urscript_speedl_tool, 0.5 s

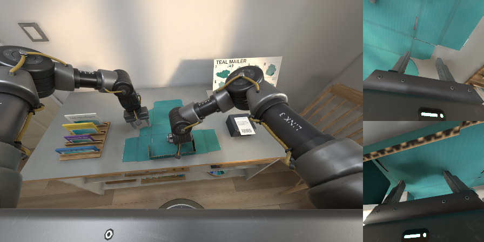R -11 646 366, -5 91 41, -99 0 -12, 100. L -218 600 427, 4 100 1, -98 4 -21, 66. Base. Head 0 53. Camera 664, 0 79 61, 100 0 0

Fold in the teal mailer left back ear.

speedl(in_tool([0.000, 0.000, 0.000, 0.00, 0.00, 0.00]), a=5) # right
rq_move(23) # right
speedl(in_tool([-0.008, 0.001, 0.006, 0.01, -0.01, 0.08]), a=5) # left
rq_move(102) # left
set_base([0.000, 0.000, 0.000])
set_head([0.00, 0.00])
